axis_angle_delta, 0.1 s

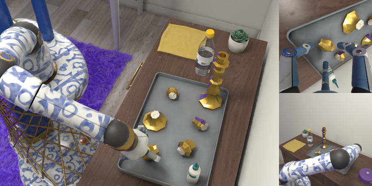R 587 41 877, 2 44 -90, 42 81 41, 72, tips 0 -44 147, 38 22 147, -38 22 147. Base. Camera 939 -371 1835, -42 47 -77, 74 67 0

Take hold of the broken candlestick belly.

position: -0.1 1.1 -2.1; rotation: -0.96 0.26 0.08 0.9; gripper: 6.1; thumb: 0.0 0.5 0.0; index: -0.5 -0.3 0.0; middle: 0.4 -0.3 0.0
base: 0.0 0.0 0.0
